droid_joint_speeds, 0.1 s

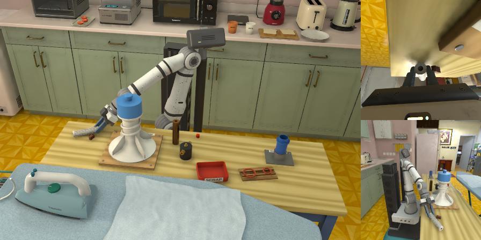R joints 50 -23 141 -18 18 22, 291 -302 20, 39 -60 -70, 84 55 -1, 28. Torso joints 124. Base. Camera 1545 395 1028, -81 -17 -57, -23 97 2

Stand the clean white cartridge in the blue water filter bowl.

[-0.01, 0.01, -0.29, 0.18, 0.27, -0.18, 0.78, 0.000, 0.000, 0.000, 0.00]
